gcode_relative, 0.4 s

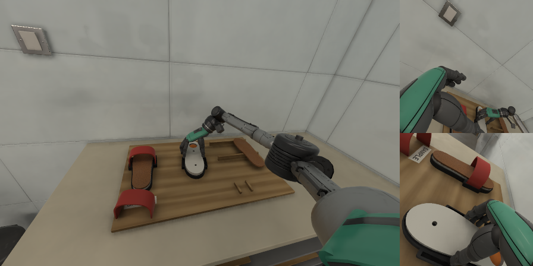R 622 -336 845, -10 5 -99, 45 89 0, 71, tips 14 0 126, 20 88 128, 4 85 126, -13 87 122, -27 88 109. L 566 156 1194, -3 -97 -23, -100 2 4, 96, tips 15 12 123, 21 -106 124, 4 -106 125, -13 -107 122, -28 -104 102. Head -31 21. Camera 160 -48 1275, 72 -49 -49, -51 -85 9

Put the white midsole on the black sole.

T1 G91 G1 X-0.1 Y-0.3 Z-3.4 A0.0 B0.0 C0.0 S56.5
T2 G91 G1 X0.0 Y0.1 Z0.0
